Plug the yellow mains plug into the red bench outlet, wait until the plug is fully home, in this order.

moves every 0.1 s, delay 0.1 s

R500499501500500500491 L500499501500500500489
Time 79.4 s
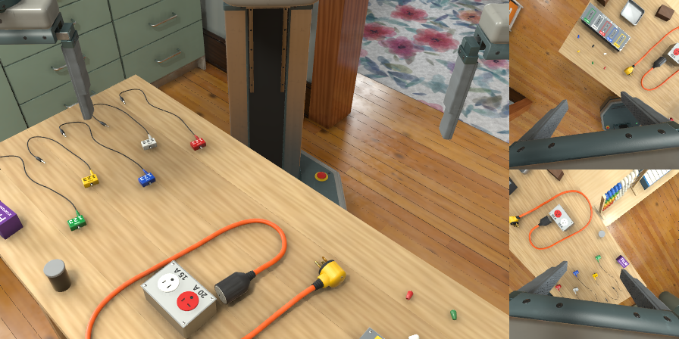C544 R421614393500600500400500498128e370582452 L581611380500600500400500498128e630572443

R502500500499501500500 L497502501500497500500
R505502499498501499490e499498499 L493507500500491500481e496495498
R511506497495503497500e496497502 L483518497500481500500e493489497
R518509494492505495491e494496506 L473528494500469500489e487493492
R526515490489508492500e493502507 L464537492500460500500e480504486
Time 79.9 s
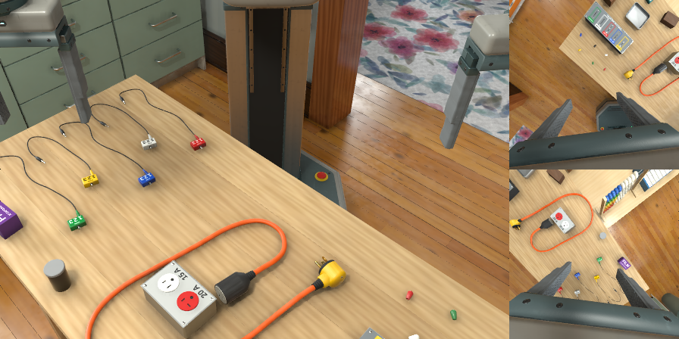C544 R423615392502600497400502500100e370581452 L577615379500600500401500484097e629571443

R533520486486510489491 L459542491499455500490e475513482
R539524483484512487500 L458545491499453500500
R542524482483512486491 L458545491499452500489
R543524482483512485500 L458544491499452501500
R544523482483512484490 L458544491499452501490
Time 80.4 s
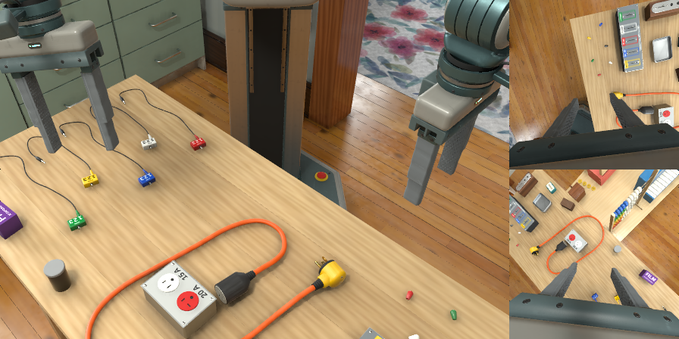C544 R438625385515596475403519513082e367586456 L560634375501600500433501426075e620574436

R544523482483512483500 L458545491499452501500
R544523482483512482491 L458545491500452500489
R543523482484511482500 L458545491499452500500
R542522483485510482491 L457544491499452500490
R539519485486509483500 L458543491499453501500
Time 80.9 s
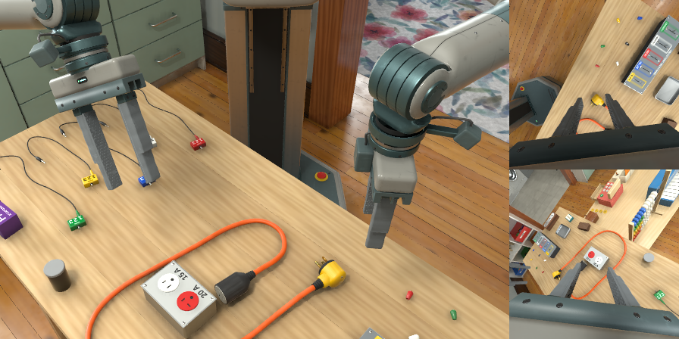C544 R456635377530581450414546522054e367599457 L542653370501600501498501400044e605585429

R534516487488507485500 L460542491499454501500
R526511491490505488500 L466536493499461501500
R518507494493503491500 L475527495499470500500
R510504497496502495500 L485516497499482500500
L494507499499491500500
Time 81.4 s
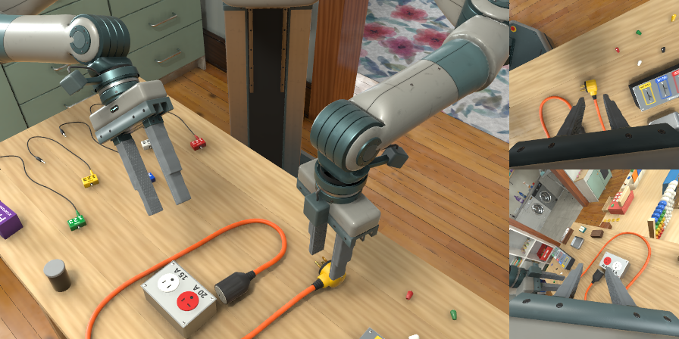C544 R468641372539566436426564521054e370612459 L526669367500600501553501415044e589595425

R503499501
hold
hold
R501499501
hold
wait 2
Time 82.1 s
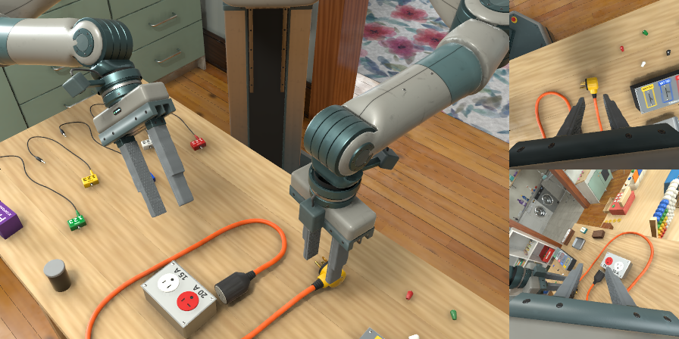C544 R468641372539565435427565521054e370614459 L525670366500600500557500418044e587596425

hold
hold
L501498502
R502498502
L502498502
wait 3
L500508501
L500517501
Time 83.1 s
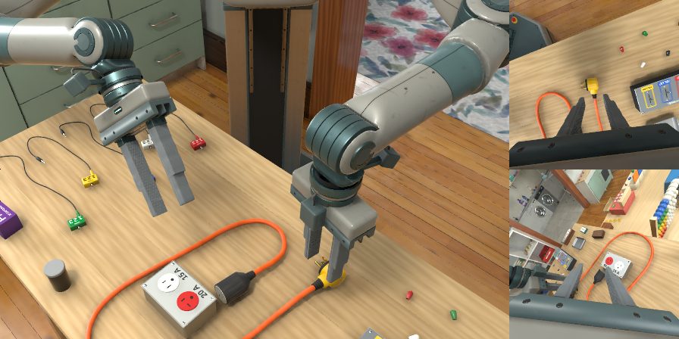C544 R469641372539565435427565521054e370614459 L526670366500600500557500418044e588596425

L500528501
L501530500
L501529501
L501524501
L501517501
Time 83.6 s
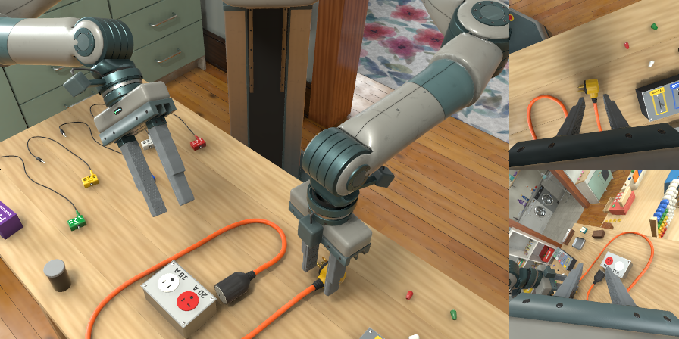C544 R469641372539565435427565521054e370614459 L525680366500600500557500418044e586601425

L501511502500501500460
L501505501500500500460
L500502501500500500470
hold
hold
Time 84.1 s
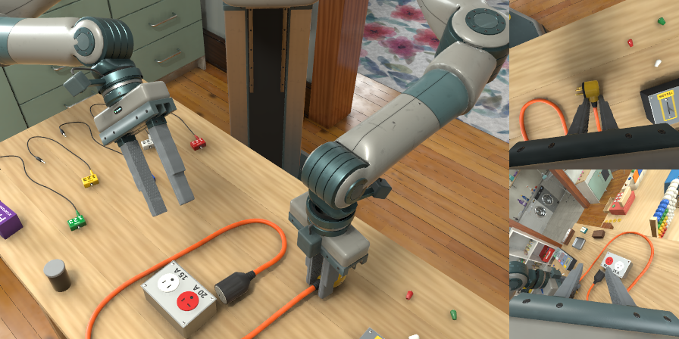C544 R469641372539565435427565521054e370613459 L526685366501600500557500418021e585604426

L500501501499500501500
hold
hold
hold
hold
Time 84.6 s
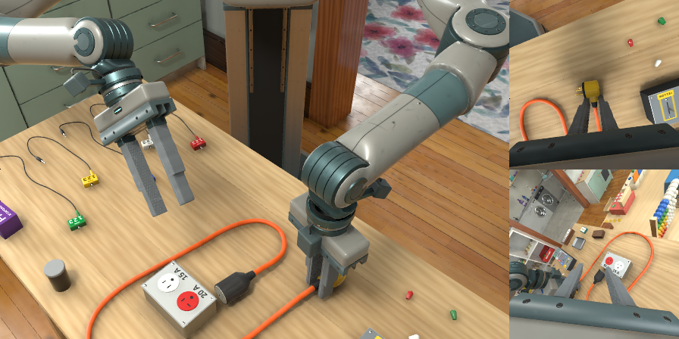C544 R469641372539565435427565521054e370614459 L525685366500600500557500418021e585604426

hold
L501495501
L500488501
L499476501500497501500
L497467502501493502500
L493468502502484504500
L488476502503474506500
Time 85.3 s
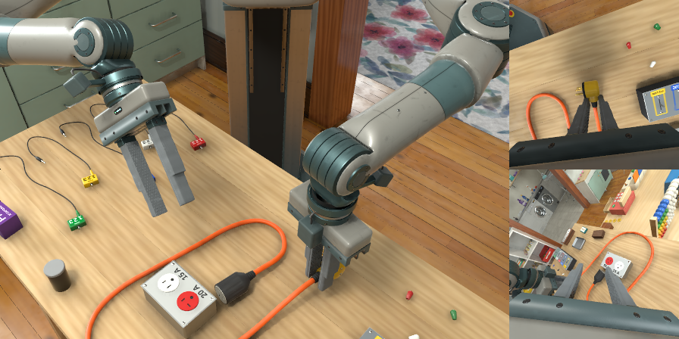C544 R469641372539565435427565521054e370614459 L525678366499600500561501421021e586601425

L483484501505464508500
L480489501507458509500
L478491501508456510500
L478492501509456510500
L478492501511456509500
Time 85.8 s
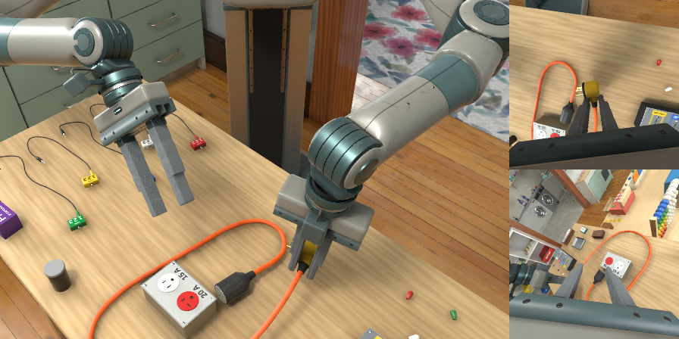C544 R469641372539565435427565521054e370613459 L517672366485599505592515465021e586600425

L478493501513456509500
L477492501514456508500
L478492501515456507500
L478491501517457507500
L479492501519457507500
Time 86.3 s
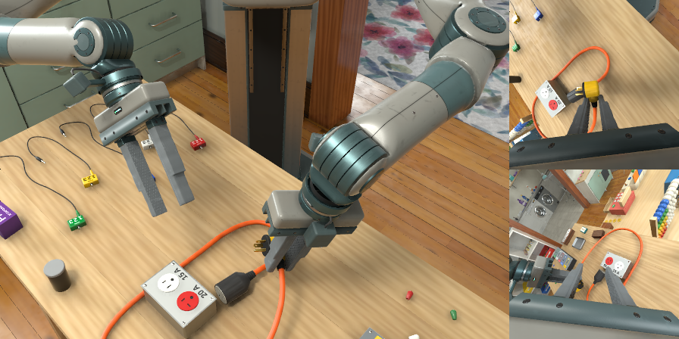C544 R469641372539565435427565521054e370613459 L507669366469595509591527531021e583603425

L479492501520458507500
L479492501521459506500
L478491501522460505500
L478491501524460505500
L479491502526461505500
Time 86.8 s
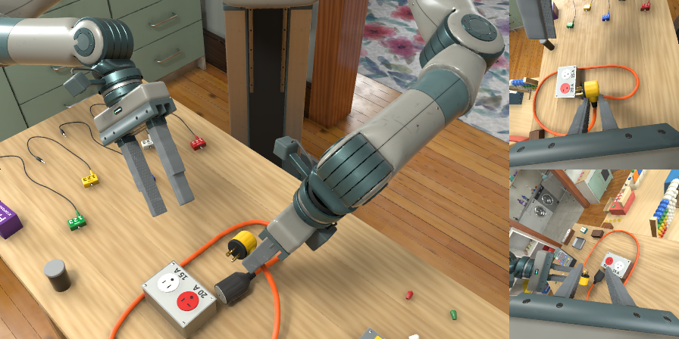C544 R469641372539565435427565521054e370613459 L497666366453587514553515584021e580606426

L479491502527462504500
L479490501528463504500
L479490501529463503500
L479491501531464503500
L479491501532466503500
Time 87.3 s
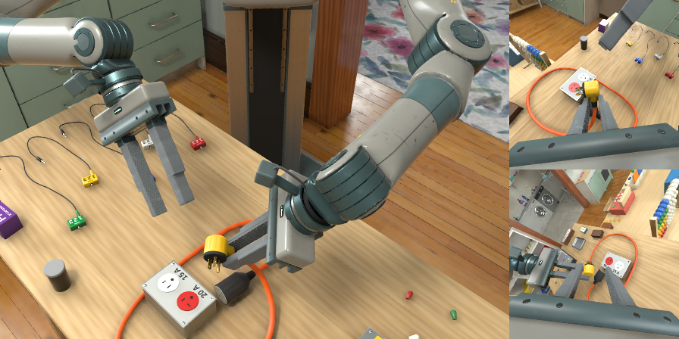C544 R469641372539565435427565521054e370613459 L487663366440578518500478597021e576608426

L480491501532468503500
R502500499 L481491501531470502500
R506507493 L485492501525476502500
R510513487 L490494502518483501500
R512517484 L496496501510491501500
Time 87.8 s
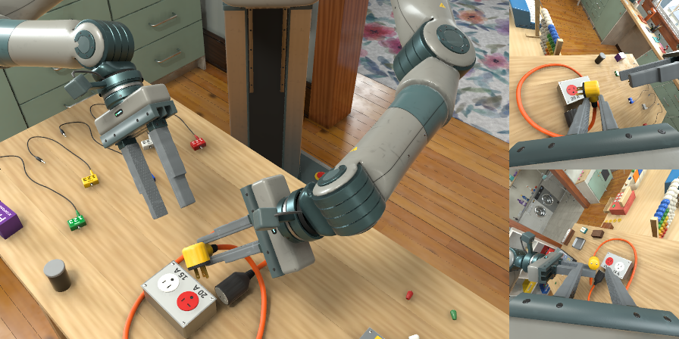C544 R469643371539565435427565521054e371614458 L479659366428567521464439571021e571610426

R511515485
R507510490
hold
hold
hold
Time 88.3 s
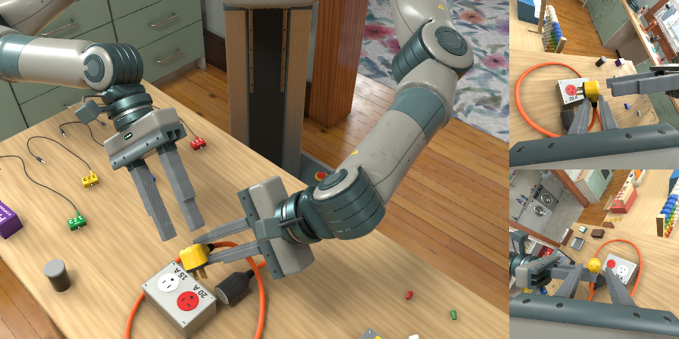C544 R472648366539565435427565521054e375617455 L478659366427565521461435565021e570611426

hold
hold
L501499502
hold
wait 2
R503503499498500500500
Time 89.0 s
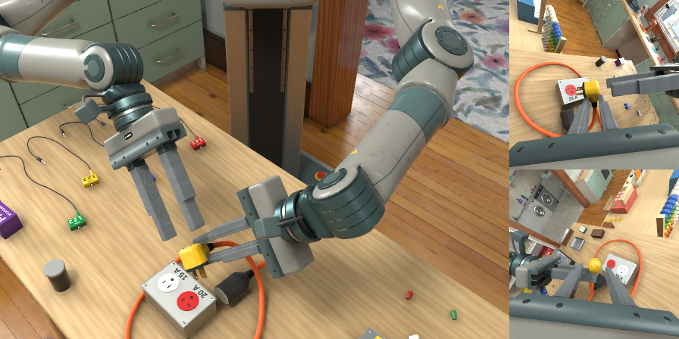C544 R472648366539565435427565521054e376617455 L478659366427565521461435565021e570611426

R505507495496500500500
R508513490
R510515485
R511515485e515507490
R510513486e514505490
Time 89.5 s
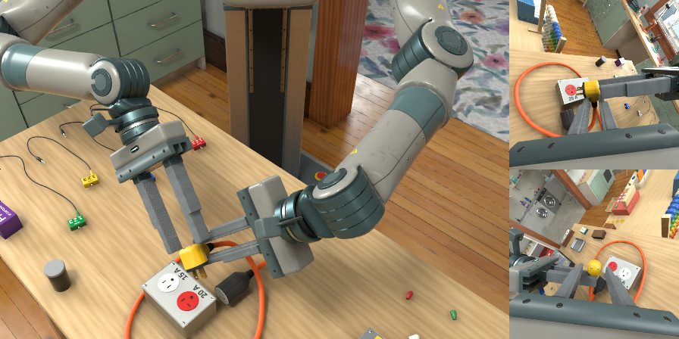C544 R475652362540563433427566519054e378621454 L478659366427565521461435565021e570611426

R507508491
R504505494500501500460
R502502498500501500460
R502501500500500500460
R502499501499500500490
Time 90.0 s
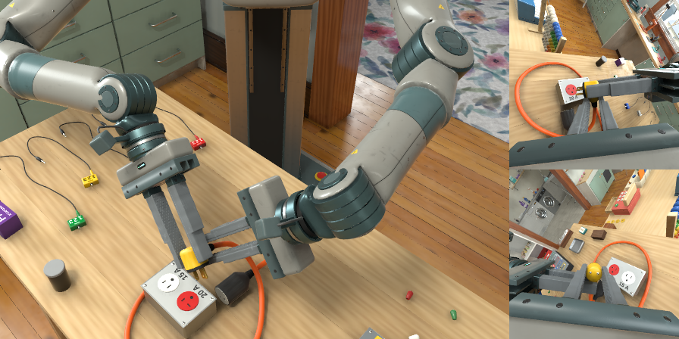C544 R477656358539563433427566519035e381622452 L478659366427565521461435565021e570611426

R502499501499500500490
R502499501500500500490
hold
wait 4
L501498502500500500515
hold
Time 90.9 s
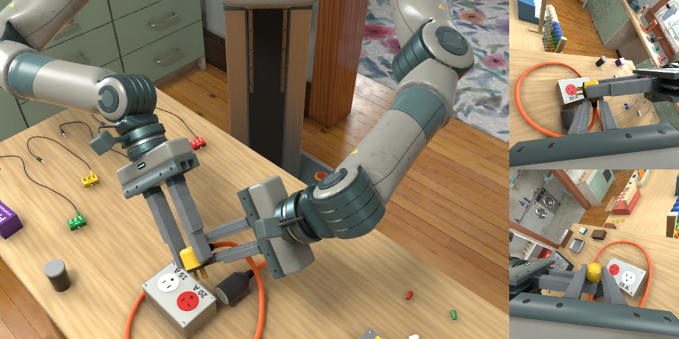C544 R477656358539563433427566519035e381622452 L478659366427565521461435565021e570611426

hold
hold
L504497501
L509492500
L516485497
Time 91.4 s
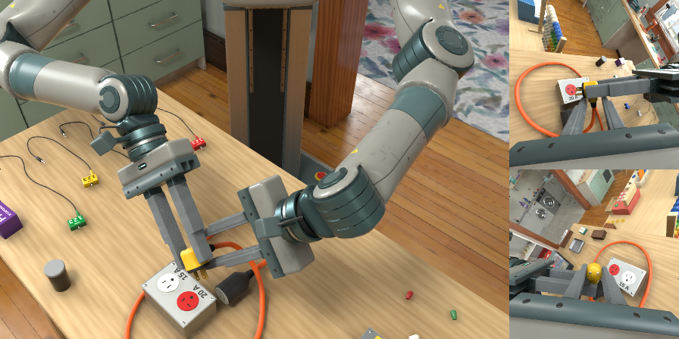C544 R477656358539563433427566519035e382622452 L478659366427565521461435565036e570611426

L524478495
R501499501502500501500 L531471493500500500506
R500501500506501502500 L536465492
R499504498514503505500 L539459491
R497507497524506508500 L539455491
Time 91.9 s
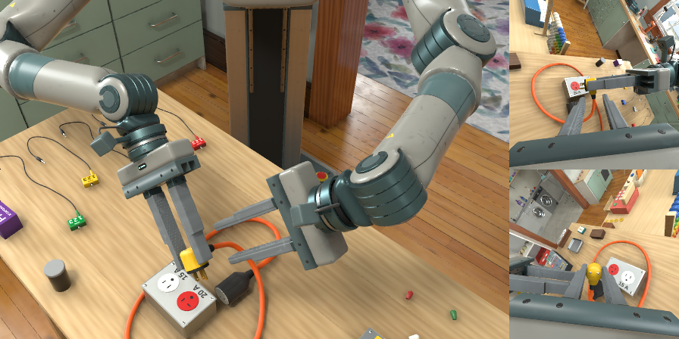C544 R477656358538566435427564522035e382622451 L490648363427565521460435565042e577606425

R495508495532508511500 L534457492
R495508496537510513500 L527464494
R494508497538511515500 L518476497
R494509498536511516500 L509487500
R494510499532511515500
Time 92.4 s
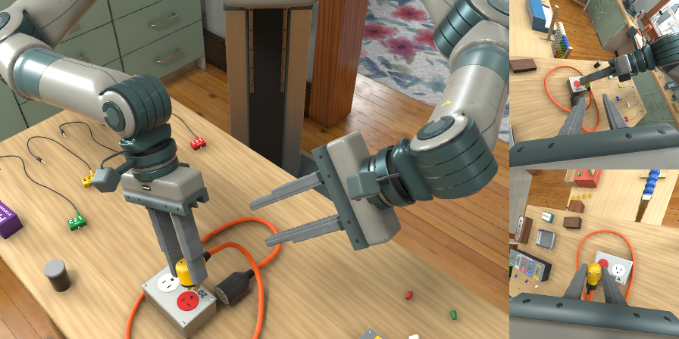C544 R474661355517594470424532556035e398609435 L502633359427565521461435565042e583596424

R495513500526509513500
R496513501518507510500
R498511502510503507500
R499507502504501503500
hold
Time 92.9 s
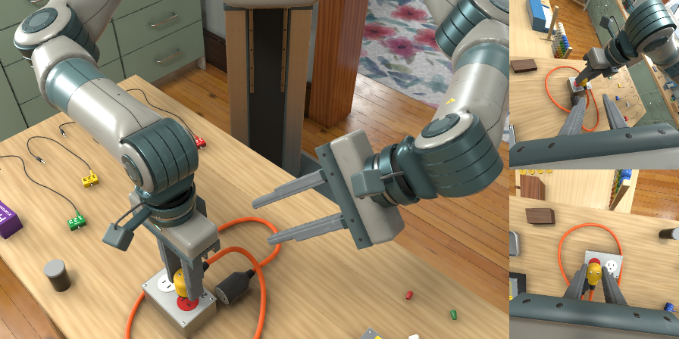C544 R473666354500600500428500569035e422602424 L502633359427565521461435565042e583595424

hold
R500500501
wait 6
R499499502 L500499503
L499499503
hold
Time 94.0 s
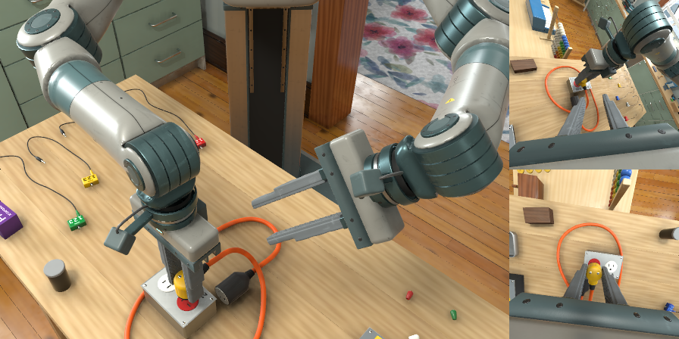C544 R472667354500600500428500569035e423602424 L502633359427565521461435565042e583595424

hold
hold
R500499501501502501500
R500501500501503501500
R500502500501503501500
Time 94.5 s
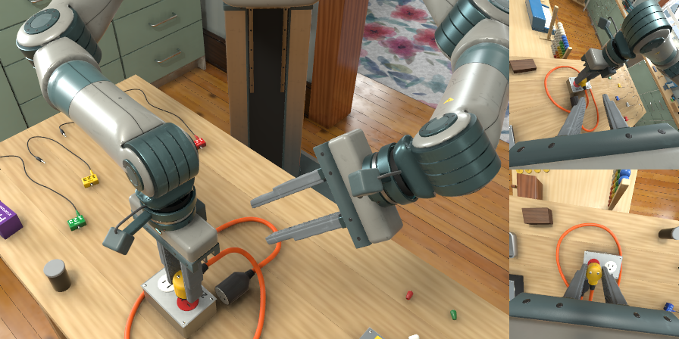C544 R472667354500600500428500570035e422602424 L502633359427565521461435565042e583596424

R500504500
R500505501
R500506501
R500507502
R500508502
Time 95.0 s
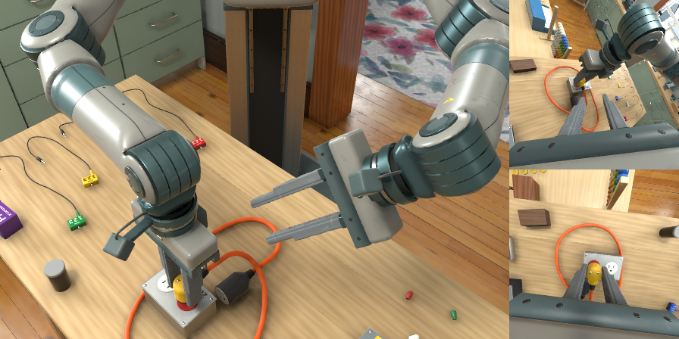C544 R472669354499600501430499572035e424603424 L502633359427565521461435565042e583596424

R500508502
R500508502
hold
R500506502
hold
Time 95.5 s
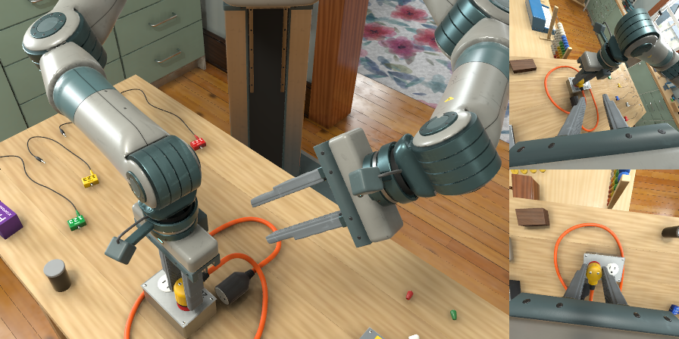C544 R472671354499600500430499572035e424604424 L502633360427565521461435565042e583596424

hold
hold
R500508502
R500512502
R500516502
R500519502
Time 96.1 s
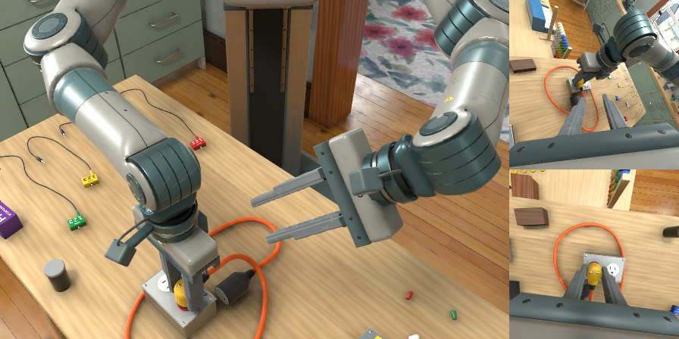C544 R472672354499600501430499572035e424605424 L502633360427565521461435565042e583596424

R500521502
R500523502
hold
hold
hold
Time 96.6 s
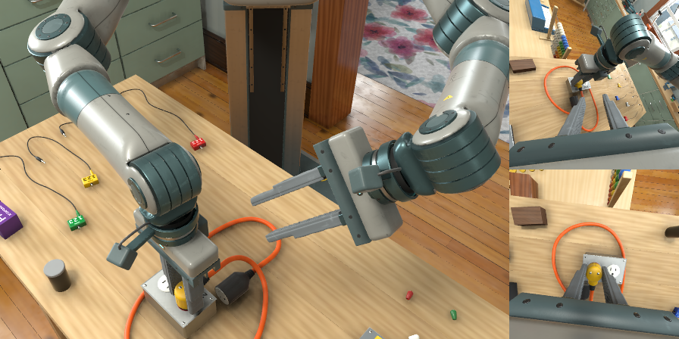C544 R472674354499600500430499572035e425606424 L502633360427565521461435565042e583596424

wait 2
R500510502
R500503502
R500499502
R500496502500500500515
R500495502
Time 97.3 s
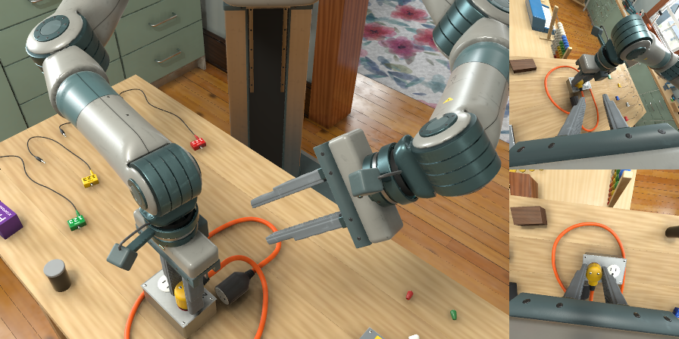C544 R472674354499600500430499572035e425606424 L502633360427565521461435565042e583596424

hold
hold
R500496502500500500506
R500489502 L500499502
R500478501500500500514
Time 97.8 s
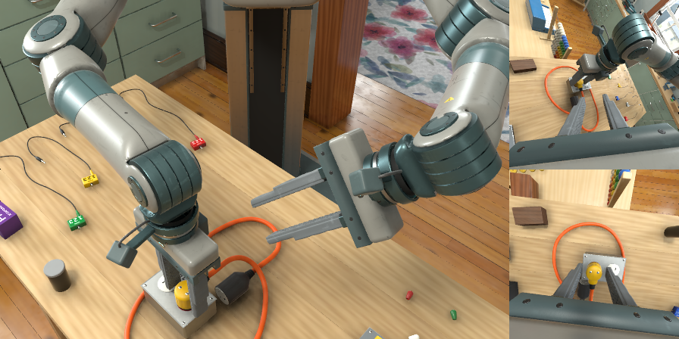C544 R472673354499600500430499572056e424605424 L502633359427565521461435565042e584596424

R500462501
R501450501500500500520
R500444502
R500445502500500500510
R500456502
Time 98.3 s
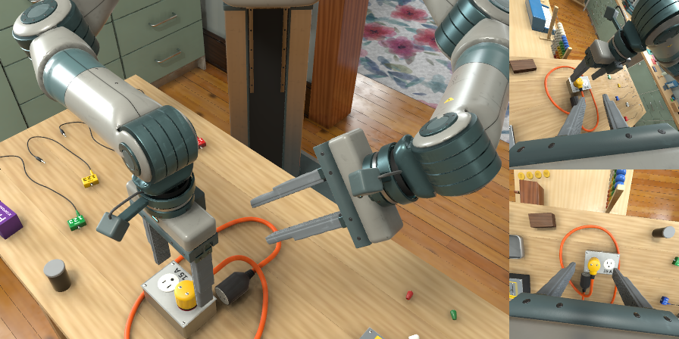C544 R472660354499600500430499572090e423597423 L502633359427565521461435565042e583595424

R500469501
R500483501
hold
hold
hold
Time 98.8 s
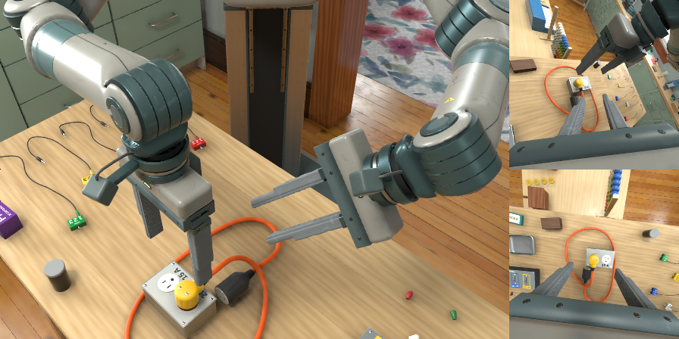C544 R472645354499600500430499572100e423590423 L502633359427565521461435565042e583595424

hold
hold
hold
hold
hold
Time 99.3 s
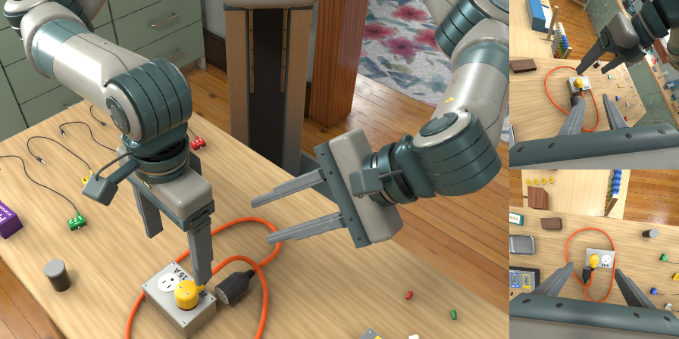C544 R472645354499600500430499572100e423590423 L502633359427565521461435565042e583595424

hold
hold
hold
hold
hold
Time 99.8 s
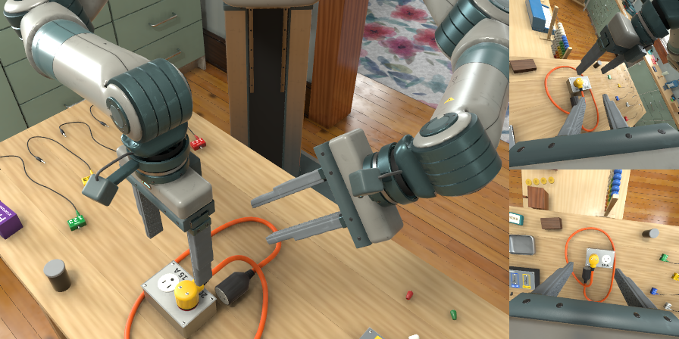C544 R472645354499600500430499572100e423590423 L502633359427565521461435565042e583595424

hold
hold
hold
hold
hold
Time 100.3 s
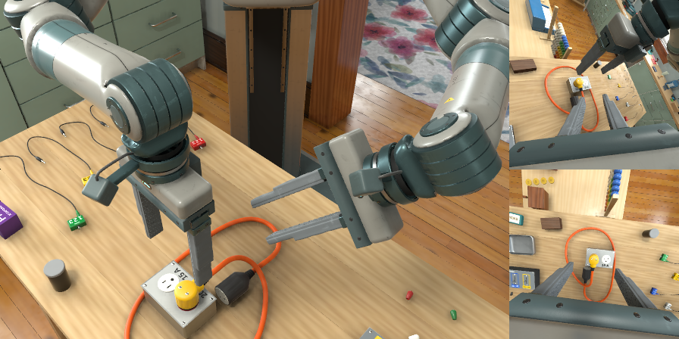C544 R472645354499600500430499572100e423590423 L502633359427565521461435565042e583596424

done
